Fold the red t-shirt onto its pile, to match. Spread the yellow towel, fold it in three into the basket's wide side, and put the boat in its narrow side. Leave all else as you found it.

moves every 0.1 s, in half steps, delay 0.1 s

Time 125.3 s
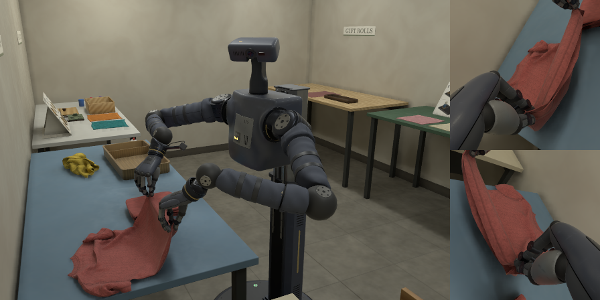C517 R431649586496600493459492409000t514543624i522546624m506551627r488547622l472549609e418603690 L459649524489599503594511468000t515461626i521448626m503447626r488453622l472451609e563617497

R560546524512494495500 L560546527499500493500
R558546525512496495500 L558548528499500493500
R560546527512496495500 L558548528499502493500
R561546526512496495500 L560546527499502493500
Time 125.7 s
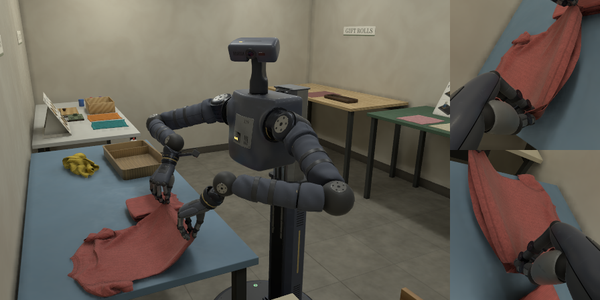C517 R444660592500600502462502407000t514543624i522546624m506551627r488547622l472549609e419609688 L472660530494600502594506468000t515461626i521448626m503447626r488453622l472451609e574614498

R561548526512496495500 L560546527499500493500
R558548525510496496500 L560546527497500494500
R558546525510496496500 L560546527497500494500
R553544522509496495500 L553546525497500494500
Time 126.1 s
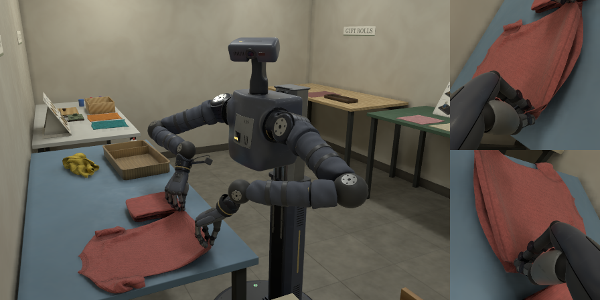C517 R457670598503599510465510407000t514543624i522546624m506551627r488547622l472549609e421616685 L486670536499600501595502468000t515461626i521448626m503447626r488453622l472451609e583609499

R542544519 L542544519
R528534513 L526532511
L511514506
hold
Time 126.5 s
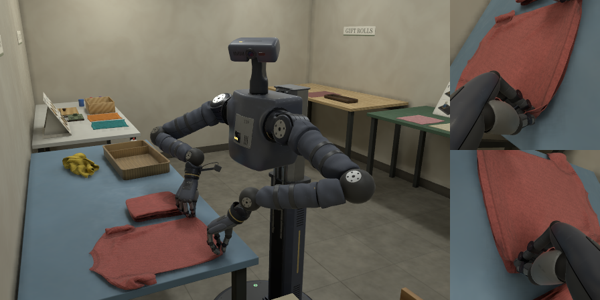C517 R464677601505599511466512407000t514543624i522546624m506551627r488547622l472549609e423621685 L492677538500600500595500468000t515461626i521448626m503447626r488453622l472451609e586607500

R497500500
hold
R500500500 L500500500
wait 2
R500506503 L501506499
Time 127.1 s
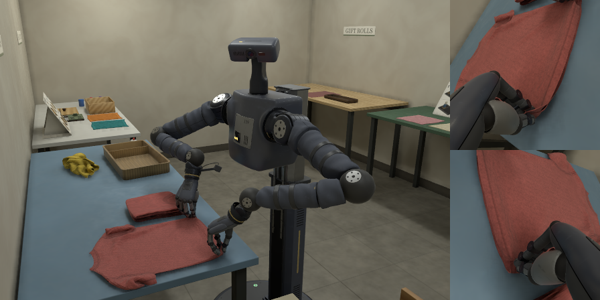C517 R463677601505599511466512407000t514543624i522546624m506551627r488547622l472549609e423621685 L492677538500600500595500468000t515461626i521448626m503447626r488453622l472451609e586607500

R500512506 L503514497
R503510506t505530484i497487493m499490494r499503500l500503501 L504512499t505464482i498519491m501508495r500497500l499497501
R503504503t503509495i499502500m498504498r500508500l499512501 L503506500t502488494i499500499m501496498r499489501l498489501
Rt501487500i499518501m499510498r500518500l499518501 Lt501512499i500486500m501485499r499479501l499481501
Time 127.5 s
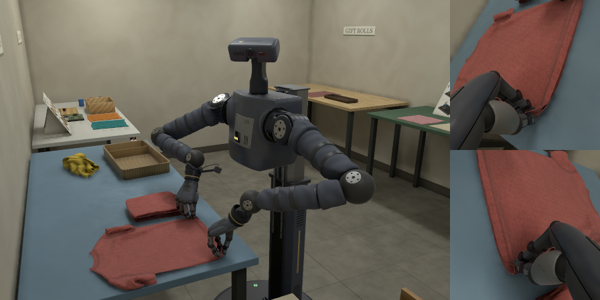C517 R464679602505599512466512407000t513544624i522547625m504551627r487548621l472550610e423622686 L493679538500600500595500468000t514461625i521447626m503446626r488452622l472449610e586608500

Rt502478502i499516500m500516499l500519500 L500500500t501519499i500482499m501488499r500483500l500480500
Rt502477502i499518500m501515500r500509500l501512499 Lt500523500i500481498m500484500r501490499l501487499
Rt500488500r500508500l501507499 Lt500512500i500490499m500492500r501492499l501493499
Rt500497500i500506500m500504500 Lt500503500i500497500m500496500l501496499
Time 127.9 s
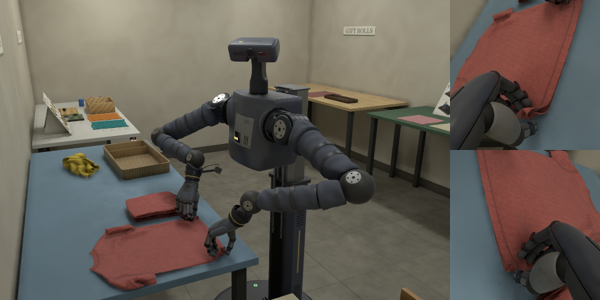C517 R464679602505599512466512407028t515524625i521566625m504568625r488564622l472570610e423622686 L493679538500600500595500468034t515478624i521428625m504430625r487433622l471429610e586608500

Ri500501500
Li500501500l501499500
Rt500499500i500501500m500501500r500502500l500501500 Lt500501500i500499500m500499500r500498500l501498500
R500486500t500498500i500503500m500502500r500503500l500502500 L500486500i500499500
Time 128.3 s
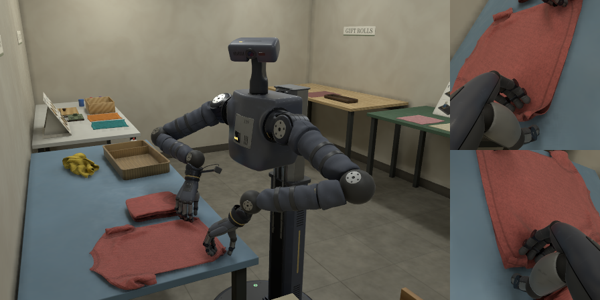C517 R464679602505599512466512407031t515524625i521569625m504570625r488570622l472572609e423622686 L493679538500600500595500468036t515479624i521427625m504428625r488427622l472425609e586608500

R500468500t500499500i500502500m500501500r500501500l500501500 L500466500t500502500m500498500r500498500l500498500
R500456500t500496500i500504500m500504500r500504500l500504500 L500456500t500502500i500498500m500498500r500498500l500498500
R500452500t500499500i500501500m500501500r500501500l500502500 L499454501
R500454500t500495500i500505500m500505500r500505500l500506500 L500454500t500503500i500497500m500497500r500497500l500497500
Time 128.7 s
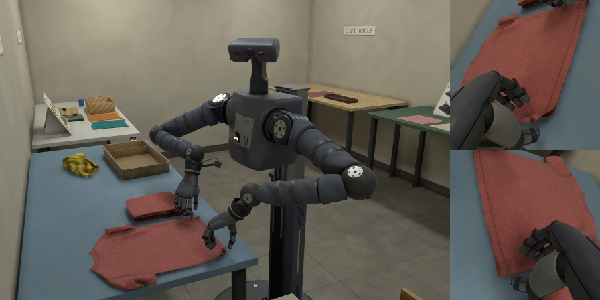C517 R464670602505599511466512407037t515521625i521573625m504573625r488574622l472575609e421618685 L492671538500600500595500468040t515481624i521425625m504426625r488425622l473423609e586603499

R500454500r500504500 L500454500
R500468500 L500468500
L500486500
R500498500
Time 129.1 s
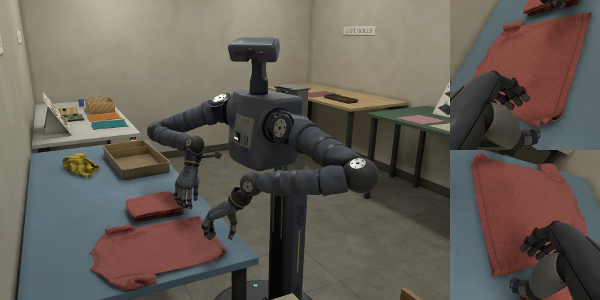C517 R464664602505599511466512407044t515517625i521577625m504577625r488577622l472580609e420615684 L492664538500600500595500468045t515483624i521423625m504423625r488423622l473421609e587599498

hold
Rt500499500i500501500m500501500 Lt500501500i500499500m500499500r500499500l500499500
R483478499497506503500r500501500 L493478495500498500500
R459446499493512504500 L481446488500494500500t500502500i500498500m500499500l500499500
R445426499491516505500t500498500i500501500m500501500r500502500l501501500 L472428485500492500500m500499500r500499500l500499500
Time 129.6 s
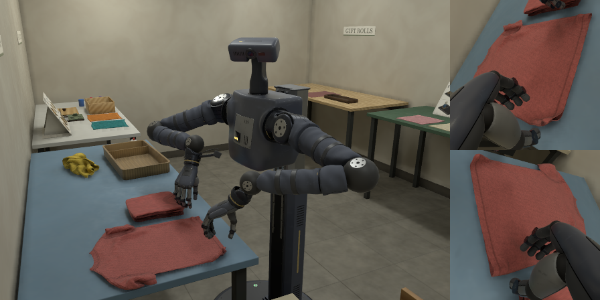C517 R461660601504599510463510408046t515517625i521577625m504577625r488578622l472580609e419611686 L491660537500600500595500469046t515484624i521423625m504422625r488422622l472420609e586598498

R445424499491518505500m500501500r500501500 L471424486500492500500t500502500m500498500r500498500l500498500
R445424499491518505500t500498500i500502500m500502500r500502500l500502500 L472424485500492500500i500499500
R443424497490518507500r500501500 L474426483500490500500
R434436495493520504500l500501500 L476432492500490500500
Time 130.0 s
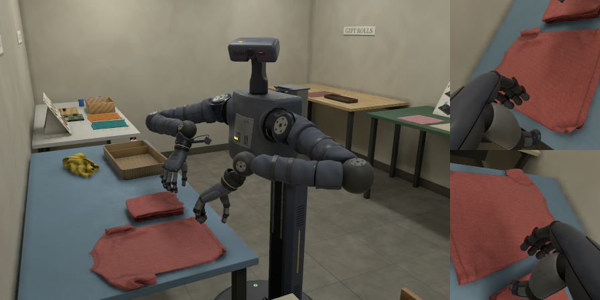C517 R448643601501600502451502413049t515515625i521579625m504579625r488579622l473581609e418601691 L485643534500600500597500475050t515485624i521421625m504421625r488420622l472418609e582600497

R421452493497522500500 L479442503500488500500e461518490
R411458491500522500500 L481448509500486500500
R410460490500522500500 L481450512500486500500
R411460491500522500500 L483450510500488500500
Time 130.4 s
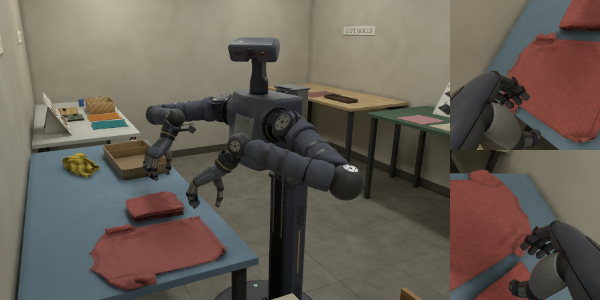C517 R431632599500600500437500422050t515515625i521579625m504579625r488580622l473582609e417595694 L481631534500600500599500485050t515485624i521421625m504420625r488420622l472418609e572604494

R411460491499522501500 L483450510500488500500
R411460491500524503500 L484450512500488500500
R414462492501524501500 L484450512500488500500
R439472493500516500500 L487464506500490500500
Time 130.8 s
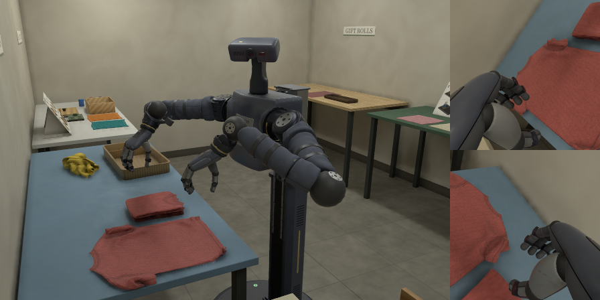C517 R411623597500600500425500434050t515515625i521579625m504579625r488580622l473582609e416591692 L477619537500600500600500494050t515485624i521421625m504420625r488420622l472418609e559606493

R476488497 L494486503
hold
hold
hold
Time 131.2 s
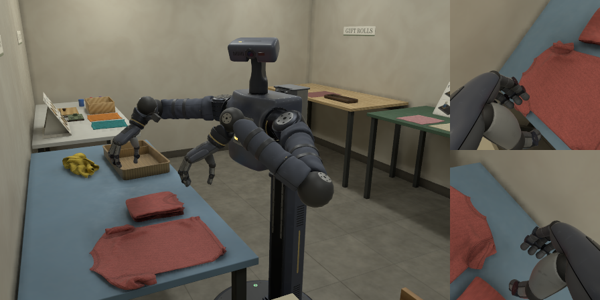C517 R406621597500600500422500438050t515515625i521579625m504580625r488580622l473582609e416590691 L476616538500600500600500497050t515485624i521421625m504420625r488420622l472418609e556606493

hold
hold
R500502500
R500502500
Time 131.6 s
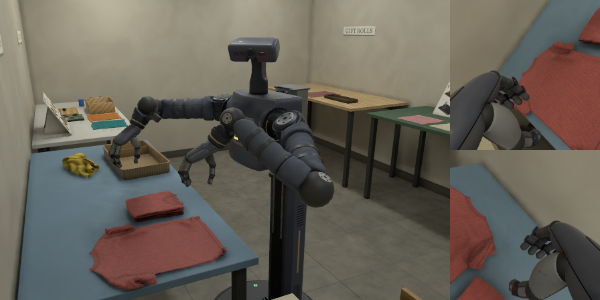C517 R406621597500600500422500438050t515515625i521579625m504580625r488580622l473582609e416590691 L476616537500600500600500497050t515485624i521421625m504420625r488420622l472418609e556606493

hold
hold
R488522487 L490522531m500501500r500501500l500501500
R477546472500498500500 L482546560501498499500t500499500m500499500
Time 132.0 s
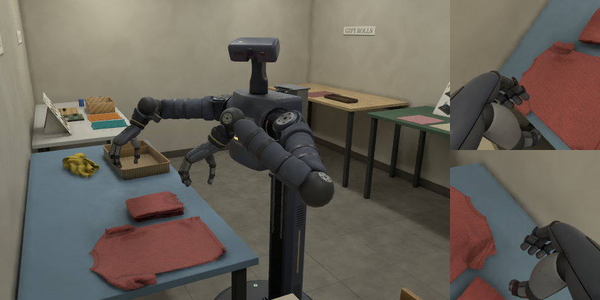C517 R405623596500600500422500438050t515515625i521579625m504580625r488580622l473582609e416591690 L475618540500600500600500497050t515486624i521421625m504420625r488420622l472418609e554608493

R473558468500496500500 L475556571t500495500i500503500m500501500
R472556469 L475554571500498500500t500498500i500502500m500502500r500502500l500502500
R473554470500498500500 L481552571500496500500t500493500i500504500
R477552469 L481552571t500501500i500501500m500502500
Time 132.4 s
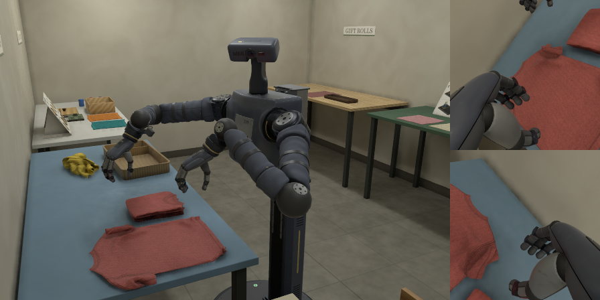C517 R399635588500600500423500436050t515515625i521579625m504580625r488580622l473582609e416597685 L470630556501600501600499499045t515482624i521423625m504422625r488422622l472420609e539618497

R477554469499496501500 L480554570500498500500t500501500
R473554468 L480554570500498500500t500501500m500499500r500501500l500501500
R473554470500498500500 L478554571500498500500m500501500
R476554471500498500500 L478554571499496501500
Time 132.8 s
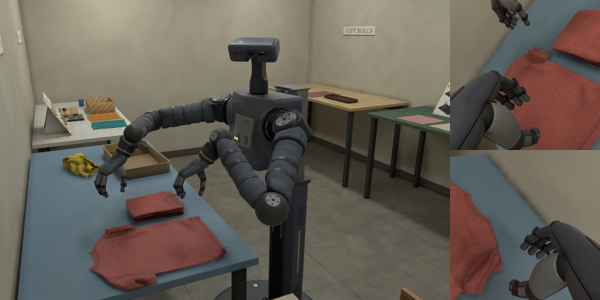C517 R393647582500600500424500435050t515515625i521579625m504580625r488580622l473582609e416602679 L466642571501600501600499501044t515482624i521424625m504422625r488423622l472421609e525628507

R484550477499498501500 L484558574499494501500
R491548487 L491564579500492503500
R496546493497500503500 L492566580500492503500
R496546493 L492566580500492503500
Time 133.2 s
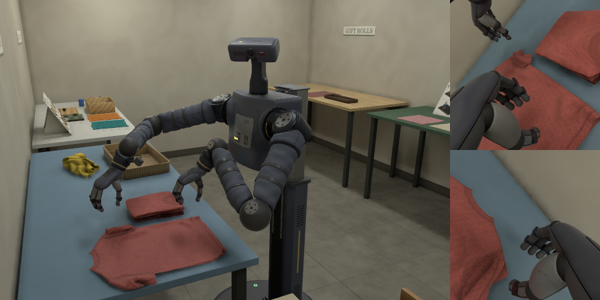C517 R390658578499600499425499434050t515515625i521579625m504580625r488580622l473582609e416607675 L463656588500600500600500507043t515482624i521424625m504424625r488423622l472421609e517639521

R495546491 L492566580501492501500t500501500
R496546490499500501500 L492564575501492501500e480534564
R497546494 L495554545
R499544499 L498546515
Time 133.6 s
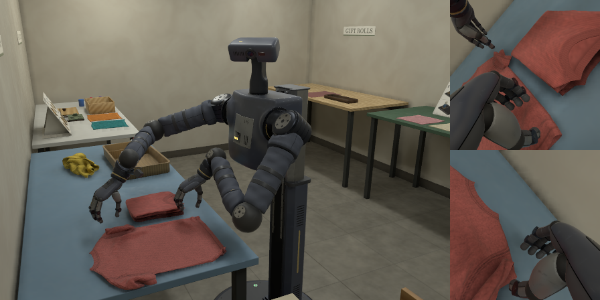C517 R389669576498600499425498434050t515515625i521579625m504580625r488580622l473582609e418612673 L461670603499600500599501512044t515482624i521424625m504424625r488423622l472421609e513647533

R501542499 L500544500
R501540499 L503542497
R500530500 L501530499
R500518500 L500518500
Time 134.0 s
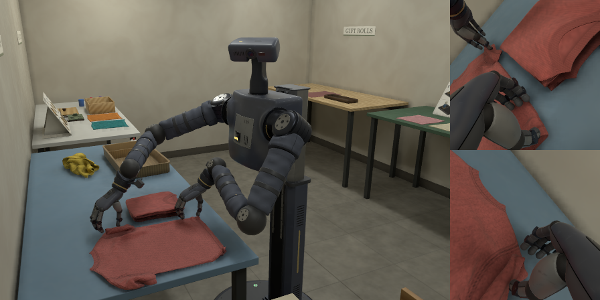C517 R389677576498600499425498434050t515515625i521579625m504580625r488580622l473582609e419616672 L461678603499600500599501512044t515483624i521424625m504424625r488423622l472421609e517649533

R500514500 L500512500
R500512500 L500512500
R500506500 L501508499
Lt500499500
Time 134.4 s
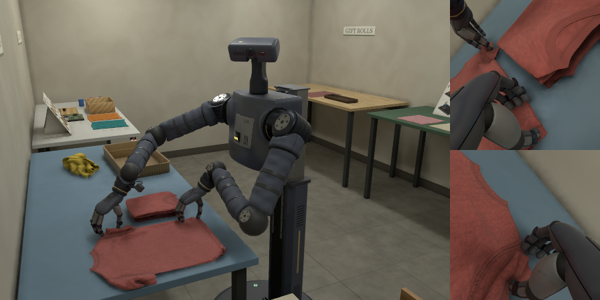C517 R389679576498600499425498434050t515515625i521579625m504580625r488580622l473582609e419617672 L461680603499600500599501512044t515483624i521424625m504424625r488423622l472421609e518650533

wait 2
Rt500504500i500497500m500497500r500497500l500497500 Lt500497500i500503500m500503500r500503500l500503500
Rt500505500i500495500m500495500r500495500l500495500 Lt500495500i500505500m500504500r500505500l500504500
R500500500t500505500m500495500 Li500505500m500504500r500505500l500505500
Rt500505500i500495500m500495500r500495500l500495500 Li500505500m500504500r500505500l500505500
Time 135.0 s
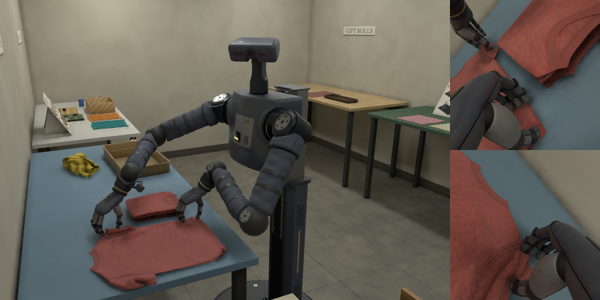C517 R389679576498600499425498434042t515518625i521575625m504575625r488576622l473578609e420617672 L461680603499600500599501512037t515480624i521428625m504427625r488427622l472425609e518650533

Rt500505500i500495500m500495500r500495500l500495500 Lt500496500i500505500m500504500r500505500l500505500
Ri500495500m500495500r500495500 Li500505500m500504500r500505500l500505500
Rt500505500i500495500m500495500r500495500l500495500 Lt500496500i500505500m500504500r500505500l500505500
Rt500505500i500495500m500495500r500495500l500495500 Lt500496500i500505500m500504500r500505500l500505500
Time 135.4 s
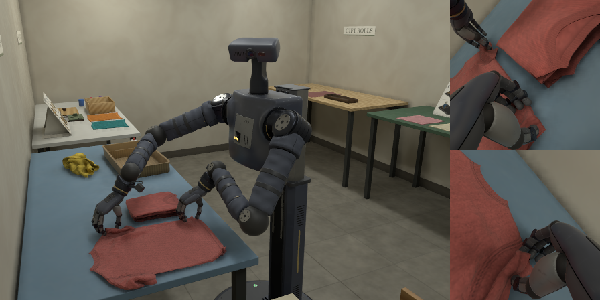C517 R389679576498600499425498434032t515523625i521570625m504569625r488570622l472572609e419617672 L461680603499600500599501512030t515477624i521434625m504431625r488433622l472431609e518650533

Rt500505500i500495500m500495500r500495500l500495500 Lt500496500i500505500m500505500r500505500l500505500
Rt500506500i500495500m500495500r500495500l500495500 Lt500495500i500505500m500505500r500505500l500506500
Rt500506500i500495500m500495500r500495500l500495500 Lt501495500i500505500m500505500r500505500l500506500
Rt500506500i500495500m500495500r500495500l500495500 Lt501495500i500505500m500505500r500505500l501506500
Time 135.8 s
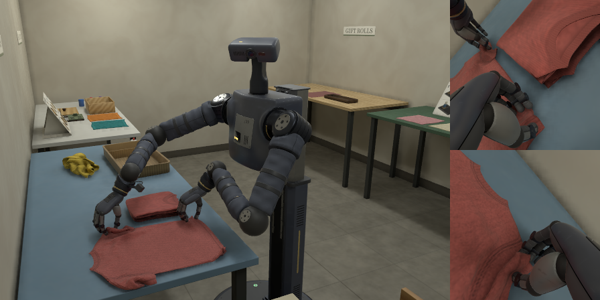C517 R389679576498600499425498434020t515529625i521564625m504563625r488564622l472566609e420617672 L461680603499600500599501512020t514473624i521440626m504437625r488439622l472438609e518650533

Rt500506500i500495500m500495500r500495500l500495500 Lt501495500i500506500m500505500r500505500l501506500
Rt500506500i500495500m500495500r500495500l500495500 Lt500495500i500506500m500505500r500505500l500506500
Rt500506500i500495500m500495500r500495500l500495500 Lt500495500i500506500m500505500r500505500l500506500
Rt500507499i500494500m500495500r500495500l500494500 Lt500495500i500506500m500505500r500505500l500506500
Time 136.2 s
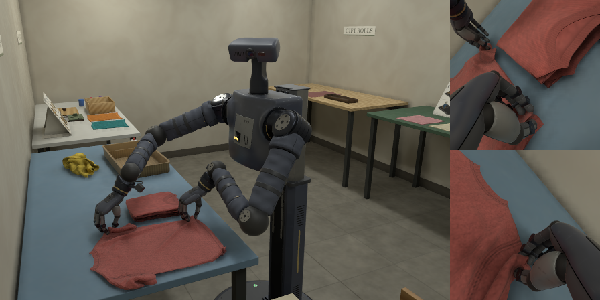C517 R389679576498600498425498434007t515535625i521558626m504557625r488558622l472560609e420617672 L461680603499600500599501512009t515468624i521446626m504442626r488445622l472445609e518650533

Rt500507499i500494500m500495500r500495500l500494500 Lt500494500i500506499m500506500r500505500l500506500
Rt500507500i500494500m500494500r500495500l500494500 Lt500494500i500506499m500506500r500506500
Ri500493499m500494500r500495500l501494500 Lt500494500m500506500
Rt500508499i500492498m500494499r500495500l501495500 Lt500498499i500503499m500507499
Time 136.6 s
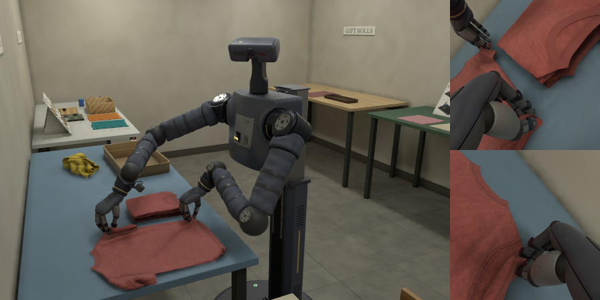C517 R389679576498600498425498434000t515538626i522554627m504552626r487552622l472552610e419617672 L461680603498600500599502512002t515466625i521450625m504447626r487452622l472451610e518650533

Rt501511496i499492497m500496498r500495500 Lt501491497m500503498
Rt503528489i498484494m501492496 Lt503476491i498512495m500507496
Rt505541480i497477490m501489494 Lt505462483i497519491m501509494
Rt506544476i496475488m502488493 Lt506458478i497522489m501512493
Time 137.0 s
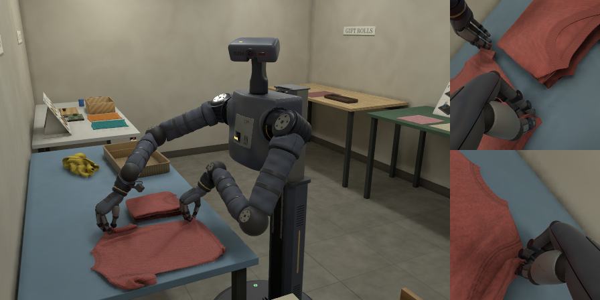C517 R389679576498600498425498434000t514539626i523551626m503551626r487547622l473549609e419617672 L461680603498600500599502512000t515464625i521450625m504449626r488453622l472451610e518650533

Rt507544476m502487493
hold
hold
Lm502511494
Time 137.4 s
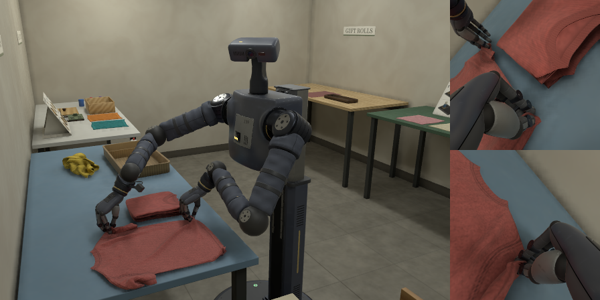C517 R389679576498600498425498434000t512540625i522551626m503551626r487547622l473549609e419617672 L461680603498600500599502512000t515462624i522449626m503449625r488453622l472451610e518650533

Ri497476488
Rt509543477
hold
hold
R500480500 L499490496504500502500
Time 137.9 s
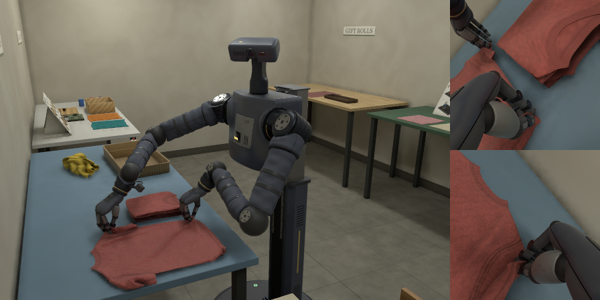C517 R389679576498600499425498434000t511541625i521551626m503552626r487547622l473549609e419617672 L461680603498600500599502512000t514462624i522449626m505449625r488453622l472451610e518650533

R500460500 L498478491510500502500e504490480
R501450501 L498470489511500503500e505488479
R503452500 L499470487511498503500e511490479
R506454486 L502472485513498505500
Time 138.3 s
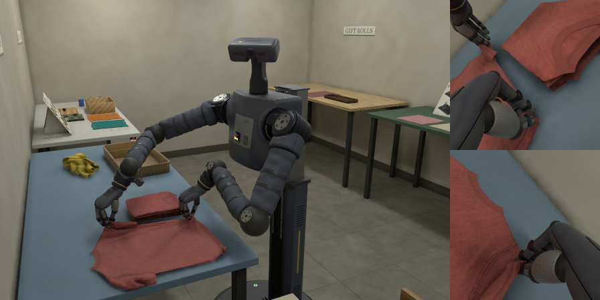C517 R390671576498600498425498434000t511541625i521551626m503552626r487547622l473549609e418613674 L460676601497600507599503512000t514462624i522449626m505449625r488453622l472451609e520648528

R513456472 L507474478514500506500
R514456465 L508476474514502506500
R516458464 L510476472514500506500
R520468457 L513482469517500506500
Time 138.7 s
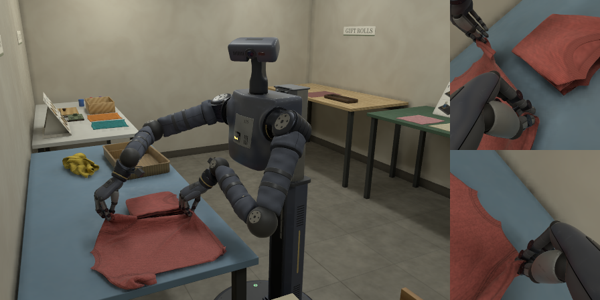C517 R392661570498600498425498434000t511541625i521551626m503552626r487547622l473549609e417609668 L461670597492598517599506513000t514462624i522449626m505449625r488453622l472451609e527645521

R524482449 L513490467517500506500
R525488442 L513494464515500508500
R524488446 L514494465514500506500
R514492468 L510496478508500503500
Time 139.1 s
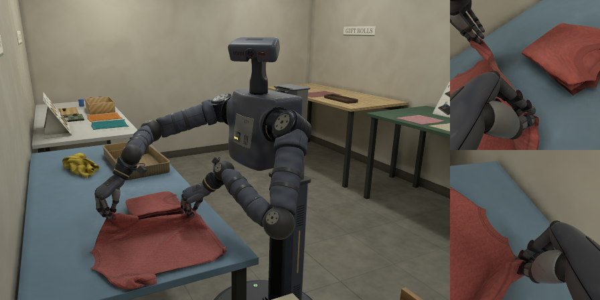C517 R397657559498600499425498434000t511541625i521551626m503552626r487547622l473549609e418608656 L464667590487595528599509514000t514462624i522449626m505449625r488453622l472451609e541641512

R505496490
hold
L497502503500500500500
L500502500
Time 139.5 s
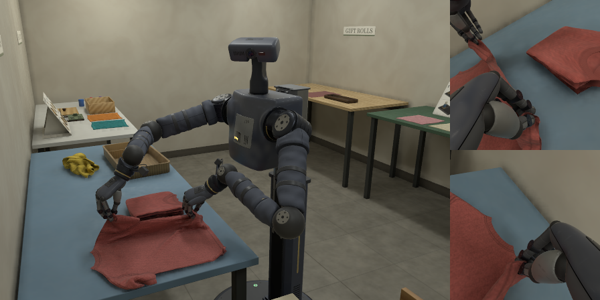C517 R398656556498600499425498434000t511541625i521551626m503552626r487547622l473549609e418607655 L465667588486594531599510514000t514462624i522449626m505449625r488453622l472451609e542640511

L501500499
hold
R501500501
hold
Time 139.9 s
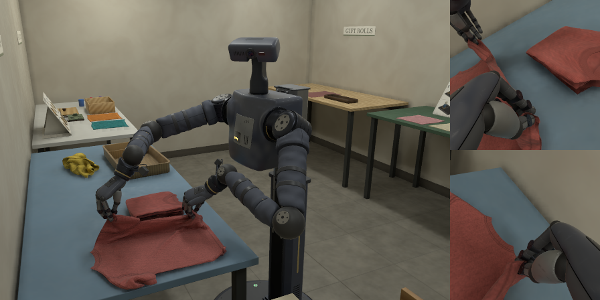C517 R398656556498600499425498434000t511541625i521551626m503552626r487547622l473549609e418607655 L465667588486594531599510514000t514462624i522449626m505449625r488453622l472451609e542640511

hold
hold
R511512474 L506506486506500503500
R522528447 L513512472511500506500e551474473
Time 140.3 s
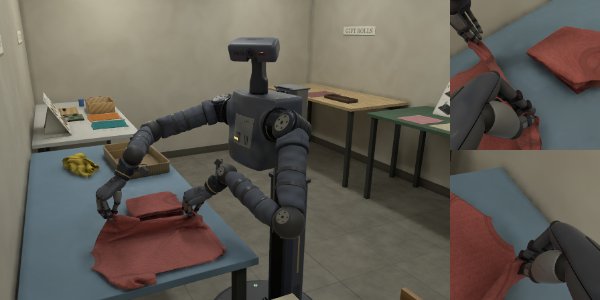C517 R399656556498600498425498434000t511541625i521551626m503552626r487547622l473549609e418608653 L465667588486594531599510514000t514462624i522449626m505449625r488453622l472451609e544639510

R530534435 L516514467514500506500e558470472
R529534436 L516514467513500505500
R524542452 L514520477510500505500
R516550467 L511524485508500503500
